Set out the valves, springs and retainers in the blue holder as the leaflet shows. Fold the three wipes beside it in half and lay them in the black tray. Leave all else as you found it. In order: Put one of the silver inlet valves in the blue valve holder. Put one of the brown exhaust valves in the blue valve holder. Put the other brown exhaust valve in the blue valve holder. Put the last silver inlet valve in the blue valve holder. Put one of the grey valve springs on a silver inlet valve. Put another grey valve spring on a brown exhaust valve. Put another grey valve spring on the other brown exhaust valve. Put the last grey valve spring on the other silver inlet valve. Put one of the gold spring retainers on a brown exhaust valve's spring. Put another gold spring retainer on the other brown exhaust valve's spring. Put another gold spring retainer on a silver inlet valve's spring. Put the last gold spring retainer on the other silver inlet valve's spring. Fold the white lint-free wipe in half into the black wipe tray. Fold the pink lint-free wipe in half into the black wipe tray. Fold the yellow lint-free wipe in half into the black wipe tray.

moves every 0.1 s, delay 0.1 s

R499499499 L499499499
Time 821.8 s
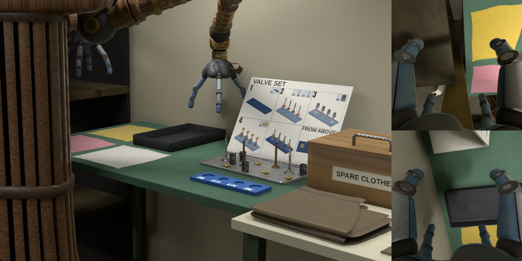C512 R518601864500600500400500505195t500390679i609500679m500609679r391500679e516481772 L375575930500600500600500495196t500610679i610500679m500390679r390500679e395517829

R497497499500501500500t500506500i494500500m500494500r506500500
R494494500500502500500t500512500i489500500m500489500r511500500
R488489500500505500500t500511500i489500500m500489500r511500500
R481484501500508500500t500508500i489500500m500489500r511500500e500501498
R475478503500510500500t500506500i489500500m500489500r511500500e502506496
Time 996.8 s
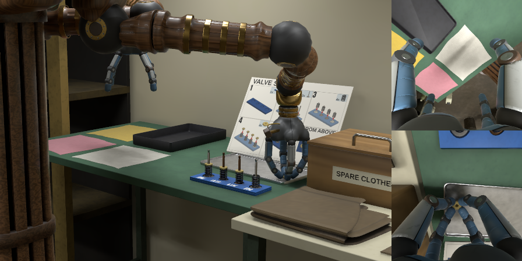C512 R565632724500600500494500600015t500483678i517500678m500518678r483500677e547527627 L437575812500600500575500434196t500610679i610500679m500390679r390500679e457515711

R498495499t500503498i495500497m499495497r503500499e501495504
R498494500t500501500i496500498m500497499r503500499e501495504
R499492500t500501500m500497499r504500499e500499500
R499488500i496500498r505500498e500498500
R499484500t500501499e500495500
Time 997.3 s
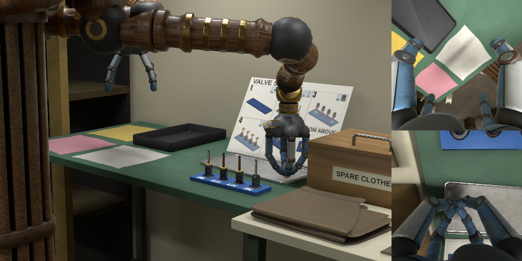C512 R565630724500600500494500600007t500486677i515500676m500513676r485500677e547525627 L437575812500600500575500434196t500610679i610500679m500390679r390500679e457515711

R499482500e501492501
R498481500e500490501
R497480500
R498479498
R494483494
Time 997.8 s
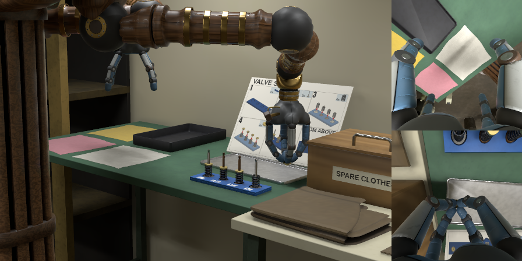C512 R564619723500600500494500600007t500486676i515500676m500513676r485500677e547518625 L437575812500600500575500434196t500610679i610500679m500390679r390500679e457514711

R491481492
R486482487e497487487
R483482483
R481482481
R481482481
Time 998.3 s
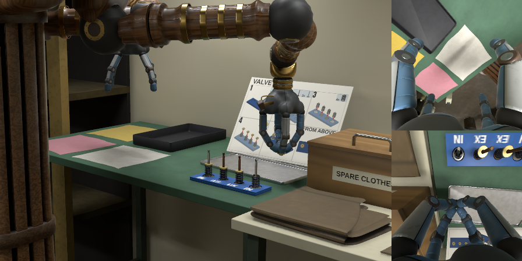C512 R558610717501600500494500600007t500486676i515500676m500513676r485500677e545512618 L437575812500600500575500434196t500610679i610500679m500390679r390500679e457515711

R480485480
R479487479e493489480
R479491479
R479495479
R479498479
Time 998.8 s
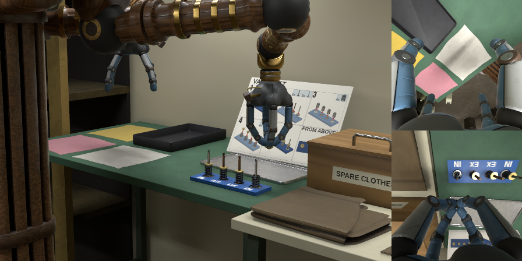C512 R547603705501600500494500600007t500486676i515500676m500513676r485500677e541506606 L437575812500600500575500434196t500610679i610500679m500390679r390500679e457515711

R480499480
R483500483e494497486
R487502487
R491506492
R494509496
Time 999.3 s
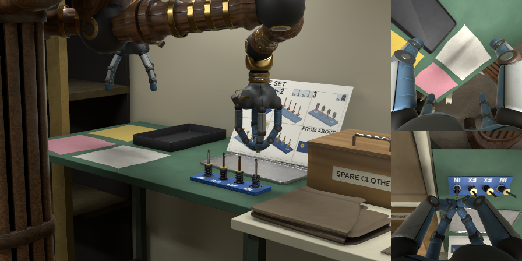C512 R538605696500600500494500600007t500486676i515500676m500513676r485500677e536505596 L437575812500600500575500434196t500610679i610500679m500390679r390500679e457515711

R497508499
R499505500
R499502500
hold
hold
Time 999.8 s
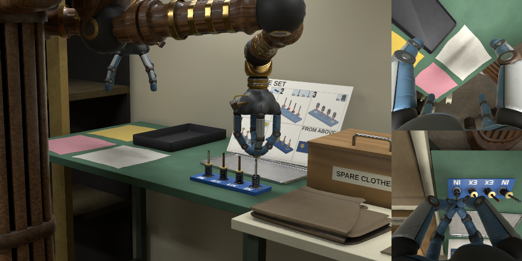C512 R538608696500600500494500600007t500486676i515500676m500513676r485500677e537507596 L437575812500600500575500434196t500610679i610500679m500390679r390500679e457515711

hold
hold
hold
hold
hold
hold
hold
R498500500
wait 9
R498500500
R498502500
R499503500
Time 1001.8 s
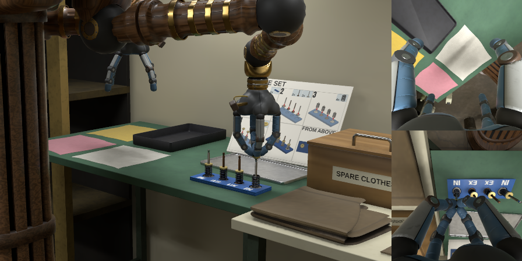C512 R538608696500600500494500600007t500486676i515500676m500513676r485500677e537507596 L437575812500600500575500434196t500610679i610500679m500390679r390500679e457515711

R499502500
R498502500
R498502500
R499502500
R499502500
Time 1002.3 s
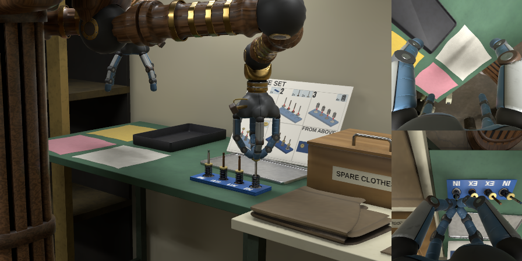C512 R538610696500600500494500600007t500486676i515500676m500513676r485500677e537509597 L437575812500600500575500434196t500610679i610500679m500390679r390500679e457515711

R499502500
R499503500
R499505500
R498507500
R498508500
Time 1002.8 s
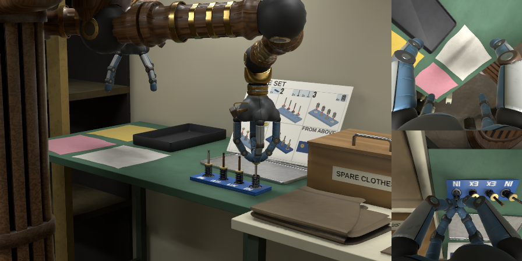C512 R538613696500600500494500600007t500486676i515500676m500513676r485500677e537511597 L437575812500600500575500434196t500610679i610500679m500390679r390500679e457515711

R499509500e502504504
R499509499e501504502
R498508499
R498507500
R499507500
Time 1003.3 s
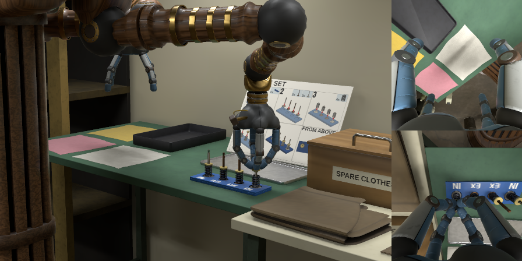C512 R538618696500600500494500600007t500486676i515500676m500513676r485500677e538513598 L437575812500600500575500434196t500610679i610500679m500390679r390500679e457516711

R498506500
R498504500
R499503500
R499502500
hold
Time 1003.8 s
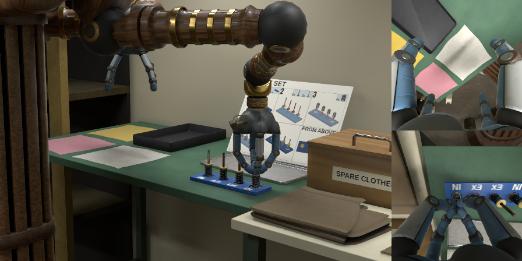C512 R538622696500600500494500600007t500486676i515500676m500513676r485500677e538516598 L437575812500600500575500434196t500610679i610500679m500390679r390500679e457516711

hold
Rr504500497
Rt500498500i500500499m500502499r500500498
Rt500491502i508500501m500509502r493500501
Rt500487502i512500502m500514503r488500502
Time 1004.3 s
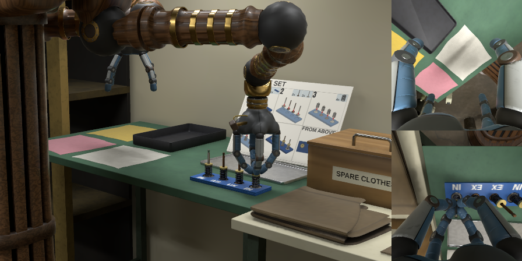C512 R538622696500600500494500600009t500485676i515500676m500514675r485500676e538516598 L437575812500600500575500434196t500610679i610500679m500390679r390500679e457516711

Rt500489502i512500503m500513503r488500503
hold
hold
hold
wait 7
R498495500t500495500i505500500m500505500r495500500
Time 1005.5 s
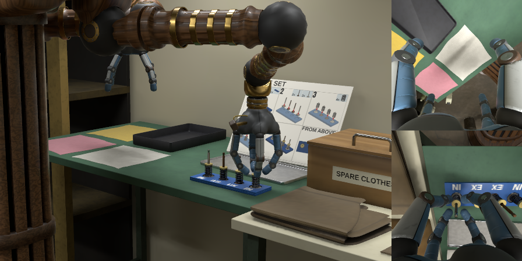C512 R538622696500600500494500600036t500472679i527500679m500528679r472500679e538516598 L437575812500600500575500434196t500610679i610500679m500390679r390500679e457516711

R498489500t500489500i511500500m500510500r489500500
R499481500t500487500i513500500m500513500r487500500
R499474500
R498472500
R499472500e498482500
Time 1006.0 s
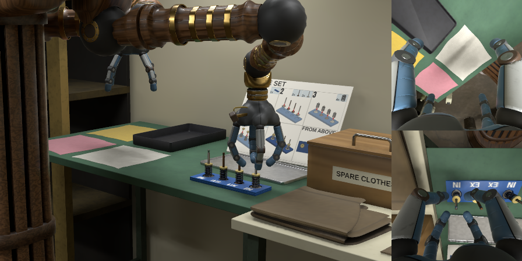C512 R538614696500600500494500600060t500460679i539500679m500540679r460500679e537511597 L437575812500600500575500434196t500610679i610500679m500390679r390500679e457516711

R498471501
R494473503
R485479509500498500500
R477485516500495500500
R472491520500494500500e509496524
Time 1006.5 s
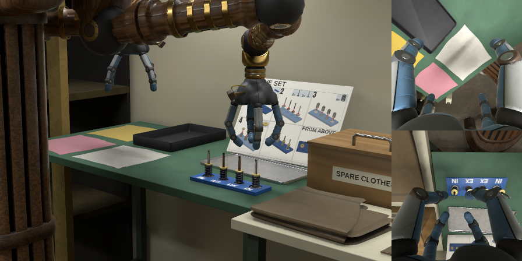C512 R534599699500600500492500600063t500458679i541500679m500542679r459500679e537502599 L437575812500600500575500434196t500610679i610500679m500390679r390500679e457515711

R468495522500494500500e510497528
R467496523500494500500e511501529
R467496522500494501500e510502531
R469497520500495501500e509501530
R473498517500495500500
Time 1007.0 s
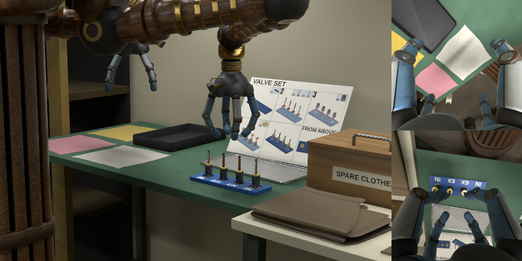C512 R517597711500600500481501598063t500458679i541500679m500542679r459500679e543501616 L437575812500600500575500434196t500610679i610500679m500390679r390500679e457516711

R481498512
R488498508500498501500
R493498503
R497499500
hold
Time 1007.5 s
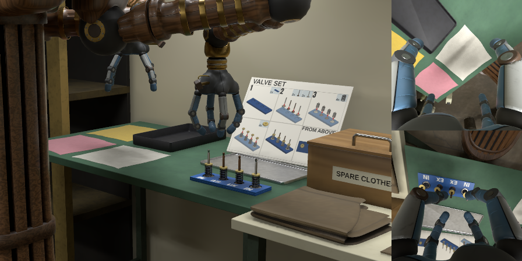C512 R509596716500600499476501597063t500458679i541500679m500542679r459500679e544501622 L437575812500600500575500434196t500610679i610500679m500390679r390500679e457515711

hold
hold
hold
R498499501
hold
hold
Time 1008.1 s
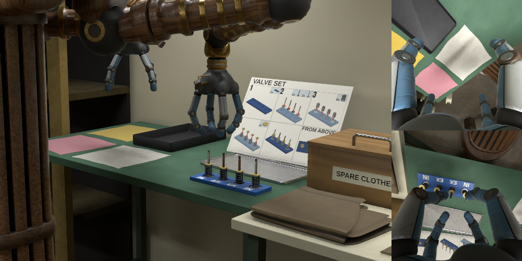C512 R509596716500600499476500597063t500458679i541500679m500542679r459500679e544501622 L437575812500600500575500434196t500610679i610500679m500390679r390500679e457515711

R499499500
hold
Lt500502498i500500499m500500499r500500499
Lt500487504i486500504m500514504r514500504
Lt500478507
Lt500478506i486500504m500514504r514500504
Lt500478505i486500503m500514503r514500503
Lt500478503i486500503m500514503r514500503
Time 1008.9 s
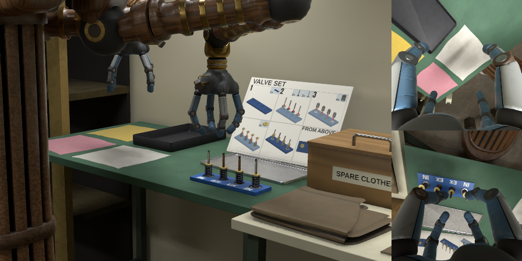C512 R510596717500600499476500597063t500458679i541500679m500542679r459500679e545501622 L437575812500600500575500434164t500588685i595500683m500405683r405500683e457515711

Lt500481502i486500502m500514502r514500502
Lt500488500i485500502m500515502r515500502
Lt500493499i485500501m500515501r515500501
Lt500494498i486500500m500514500r514500500
Lt500493498i486500500m500514500r514500500
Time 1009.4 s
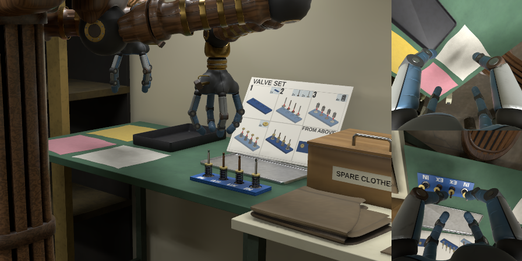C512 R510596717500600499476500597063t500458679i541500679m500542679r459500679e545501622 L437575812500600500575500434117t500564687i573500686m500427686r427500686e457515711

Lt500491497i486500499m500514499r514500499
Lt500491497i486500499m500511499r514500499
Lt500491496i486500498m500508498r514500498
Lt500491496i486500498m500506499r514500498
Lt500493496i486500497m500505498r514500497
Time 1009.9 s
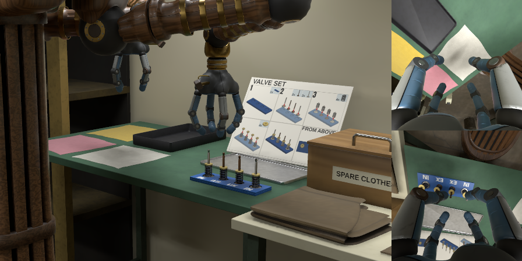C512 R510596717500600499476500597063t500458679i541500679m500542679r459500679e545501622 L437575812500600500575500434086t500550682i552500684m500444684r448500684e457515711

Lt500496498i486500497m500505498r514500497
Li487500496r513500496
Li487500496m500504498r513500496
L499499500i487500495m500504498r513500495
L500498502501502499500i487500495m500503498r513500495
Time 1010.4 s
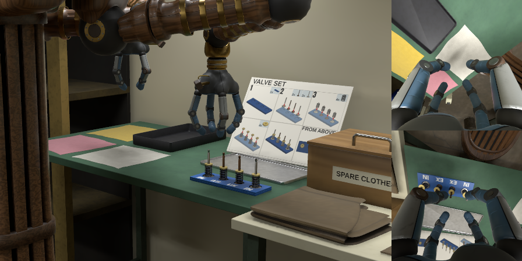C512 R510596717500600499476500597063t500458679i541500679m500542679r459500679e545501622 L437575812500600500575500434075t500545679i533500680m500451682r467500680e457515711

L502497505502505498500i488500494m500503498r512500494
L505496508503508498500i488500494r512500494
L507495511504510497500i488500493r512500493
L509494513506512496500i488500493r512500493
L510492515507514496500i489500493r511500493
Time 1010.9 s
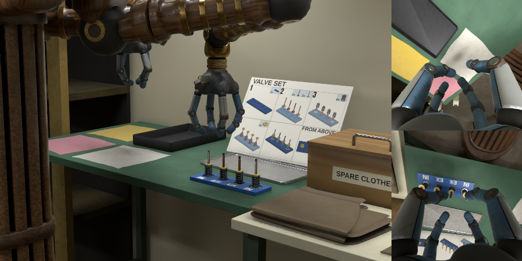C512 R510596717500600499476500597063t500458679i541500679m500542679r459500679e545501622 L441573817505600505565501424070t500545679i512500670m500455679r488500670e457515712

L512489518508516496500i489500492r511500492
L514487520510518496500i489500492r511500492
L516486521511520496500i489500492r511500492
L517484522512521496500i490500492r511500492e500497504
L517481523514521496500i489500492e500496502
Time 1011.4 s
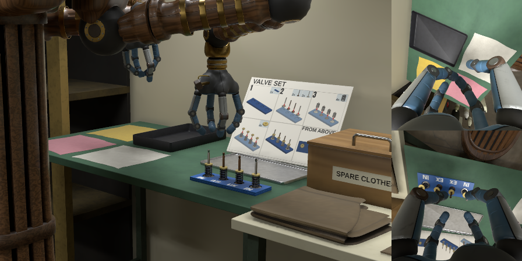C512 R510596717500600499476500597063t500458679i541500679m500542679r459500679e545501622 L449567827514597517539510408070t500545679i507500666m500455679r493500666e457514714

L518478523515522497500e500498504
L519476523516522498500e500498504
L519475523517522498500e500498504
L518473522518521499500e500499503
L517472522518520500500e500498504
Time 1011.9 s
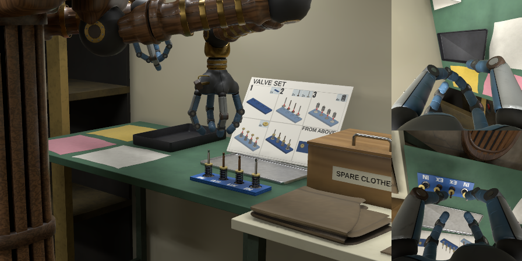C512 R510596717500600499476500597063t500458679i541500679m500542679r459500679e544501622 L462553842531588536495539408070t500545679i507500666m500455679r493500666e457512716

L516472521519520501500e500498504
L515471519519518501500e500499504
L514471517518517501500e500500504
L513472515518515502500e500501504
L511473514517513502500e500500503
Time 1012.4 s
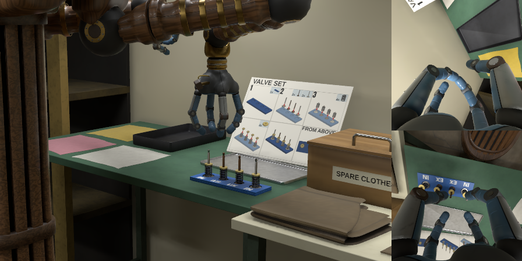C512 R509596716500600499476500597063t500458679i541500679m500542679r459500679e544502622 L472537853544574550464566434070t500545679i507500666m500455679r493500666e457510718

L509474513516512502500e500499504
L508478511514510502500e500500504
L506480509513508502500e500500503
L505482507511507502500e500501503
L503485505509505502500e500501503
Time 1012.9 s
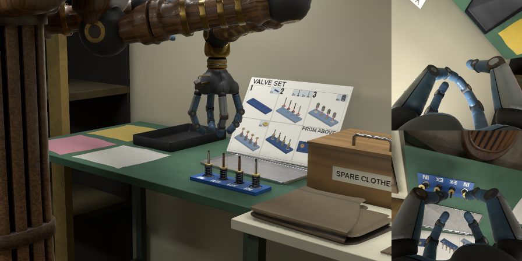C512 R510596717500600499476500597063t500458679i541500679m500542679r459500679e544501622 L478525859552563558450577461070t500545679i507500666m500455679r493500666e457509719

L502489504507504501500e500501503
L501493502504502500500
L499496501502501500500
hold
hold
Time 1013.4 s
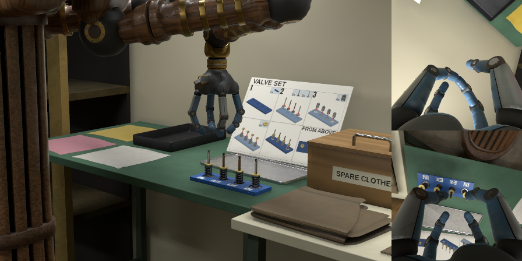C512 R510596717500600499476500597063t500458679i541500679m500542679r459500679e544501622 L480520862554558561446580473070t500545679i507500666m500455679r493500666e457509720

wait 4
L498499500
L497498501501499499500
L497497502
L497496502501499499500e501508503
L496495503502499498500e501510505
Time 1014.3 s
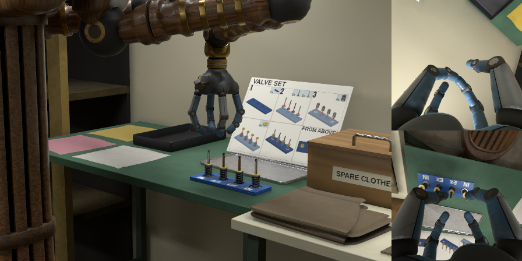C512 R510596716500600499476500597063t500458679i541500679m500542679r459500679e544501622 L480519862554557562447580473070t500545679i507500666m500455679r493500666e457509720

L496495504502499498500e501510505
L496493504503499498500e501512504
L496492504503499498500e501513504
L496492504503499497500e501514504
L496491504504499497500e500514507
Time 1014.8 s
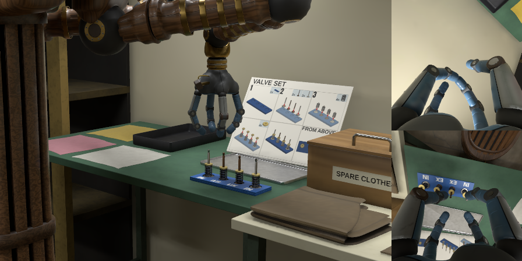C512 R510596717500600499476500597063t500458679i541500679m500542679r459500679e545501622 L479516865554551566451583476070t500545679i507500666m500455679r493500666e458516722

Re500501501 L496490505504499497500e500516506
L496489504505499497500e500517506
L496487504505499496500e500518505
L497489503505499496500e499521508
L497487502506500496500e499523507
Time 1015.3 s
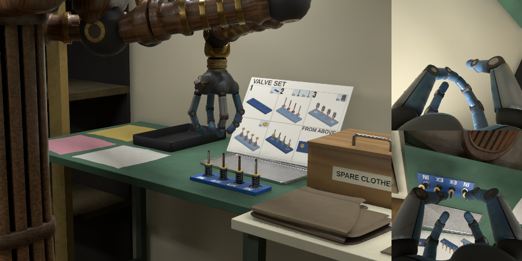C512 R509596717500600499476500597063t500458679i541500679m500542679r459500679e544501622 L478510867556544571456588481070t500545679i507500666m500455679r493500666e458523725

L497487501506500496500e498524509
L498487501506500496500e497526510
L500485500507501495500e497525507
L501486498507501495500e496526508
L501486496507502496500e495528510
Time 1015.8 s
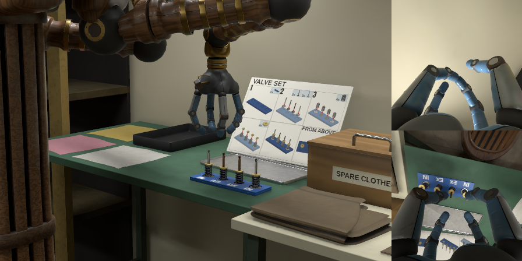C512 R509596717500600499476500597063t500458679i541500679m500542679r459500679e544501622 L478502868559530575463593492070t500545679i507500666m500455679r493500666e456538730

L502486494507503496500e494529510
L504486492507503495500e493529509
L506487490508504495500e492530508
L507488488508505496500e491531509
L508489485507505496500e489531510
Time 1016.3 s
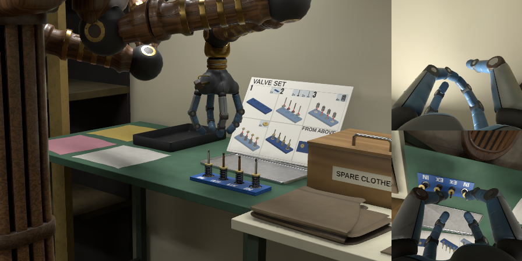C512 R509596717500600499476500597063t500458679i541500679m500542679r459500679e544501622 L482494863565515575470595507070t500545679i507500666m500455679r493500666e453553734

L510491482507506496500e487533510
L512494480507507497500e486533509
L513496478507508497500e485532509
L514498475507510497500e484532510
L515501472506511497500e482533510
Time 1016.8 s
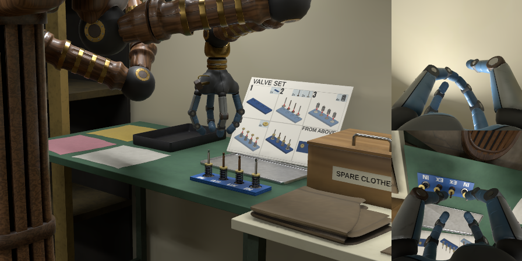C512 R510596717500600499476500597063t500458679i541500679m500542679r459500679e544501622 L488490853573503569476595520070t500545679i507500666m500455679r493500666e447566738

L517503469506511498500e480533511
L519502468507512501500e478531516
L519499474510511504500e480523524
L515494488511507507500e485511530
L510489502512503509500e490500534
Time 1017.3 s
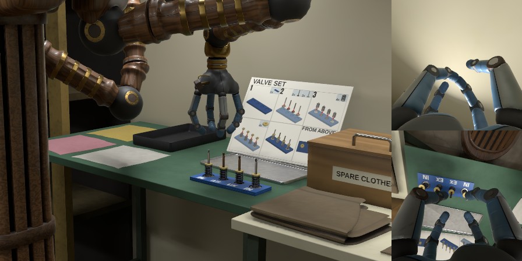C512 R510596716500600499476500597063t500458679i541500679m500542679r459500679e544501622 L500490836585496553481591537070t500545679i507500666m500455679r493500666e437582746

L507485510513501509500e493493535
L505486513512500510500e493491535
L504488513512499511500e492490535
L503490514513498512500e490490534
L505492515513498514500e490488534
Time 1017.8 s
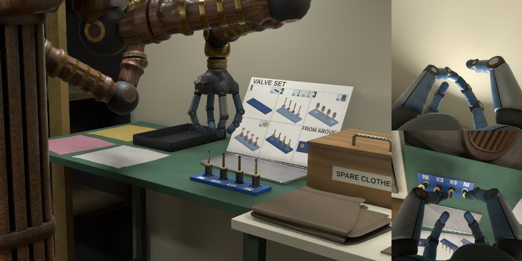C512 R510596717500600499476500597063t500458679i541500679m500542679r459500679e544501622 L505484840585501552465575557070t500545679i507500666m500455679r493500666e433579764

L508494514513498518500e491483535
L510497513514497523500e493477535
L509498512514496527500e495470534
L506498512514495529500e495466533
L500499513513494530500e494465532
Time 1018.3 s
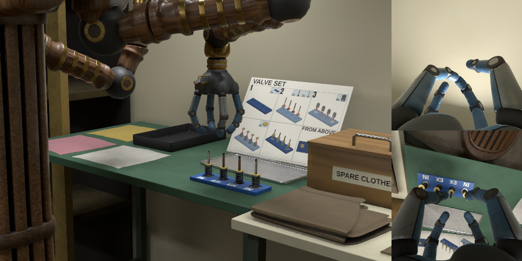C512 R510596717500600499476500597063t500458679i541500679m500542679r459500679e544501622 L511483849576521561436532570070t500545679i507500666m500455679r493500666e428564787

L495501512511494528500e491467531
L496504507509497524500e487472529
L502511497506502520500e484481525
L508521486503507515500e482490522
L512530477500510512500e479496521
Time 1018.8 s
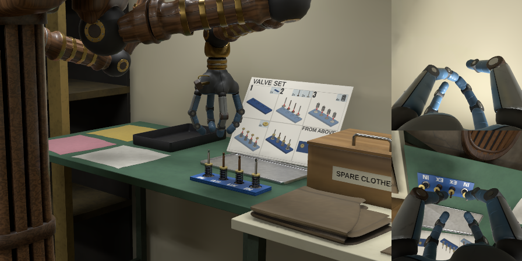C512 R509596717500600499476500597063t500458679i541500679m500542679r459500679e544501622 L511487853559539571427488567070t500545679i507500666m500455679r493500666e422552800

L512536474498511511500e477498521
L507539475497512511500e476497521
L501536476496512510500e474497521
L495528477496511508500e474492521
L490522477496510507500e472489522
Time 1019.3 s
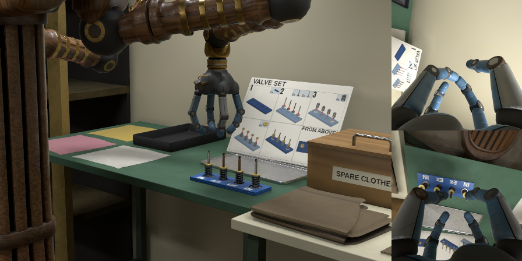C512 R510596717499600499476500597063t500458679i541500679m500542679r459500679e544501622 L516509838561554558447474581070t500545679i507500666m500455679r493500666e406549814

L487519478496510506500e472486521
L484518479496509506500e470487520
L482520480496509506500e471486518
L480523481495508507500e472487516
L477527482494507508500e470489515
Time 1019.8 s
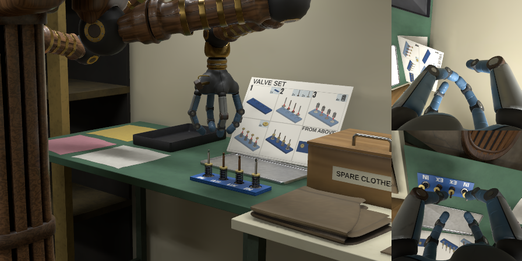C512 R509596716499600499476500597063t500458679i541500679m500542679r459500679e544501622 L509520828562563547462471588070t500545679i507500666m500455679r493500666e393544824

L474530482494506509500e472487513
L472532483494505510500e472487512
L471532484493504510500e471489511
L469533485492504510500e472491509
L467533486492503511500e473491508
